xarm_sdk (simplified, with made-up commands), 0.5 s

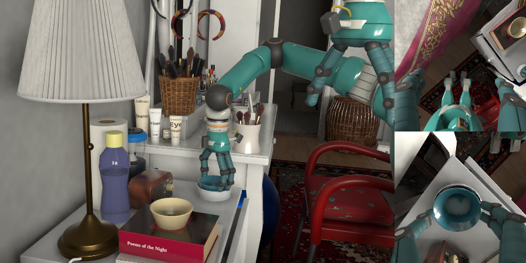R 394 -469 705, 0 0 -100, 0 100 0, 80, tips 0 -55 145, 12 43 147, -12 41 147. L 474 -13 1002, 0 0 -100, 0 -100 0, 126, tips 0 75 145, 12 -74 147, -12 -74 147. Camera 972 343 1094, -52 -82 -24, -85 53 3
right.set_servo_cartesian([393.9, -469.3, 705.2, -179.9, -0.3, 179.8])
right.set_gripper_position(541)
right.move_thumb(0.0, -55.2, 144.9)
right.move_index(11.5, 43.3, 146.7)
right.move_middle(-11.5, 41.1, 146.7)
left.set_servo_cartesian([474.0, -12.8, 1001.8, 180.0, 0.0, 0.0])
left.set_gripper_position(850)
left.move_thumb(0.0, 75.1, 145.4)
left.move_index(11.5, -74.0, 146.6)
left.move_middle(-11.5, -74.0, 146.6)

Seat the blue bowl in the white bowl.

right.set_servo_cartesian([393.8, -469.2, 705.2, -179.8, -0.3, 179.8])
right.set_gripper_position(610)
right.move_thumb(0.0, -61.1, 144.7)
right.move_index(11.5, 50.3, 146.8)
right.move_middle(-11.5, 48.7, 146.7)
left.set_servo_cartesian([473.9, -12.8, 1001.9, 180.0, 0.0, 0.0])
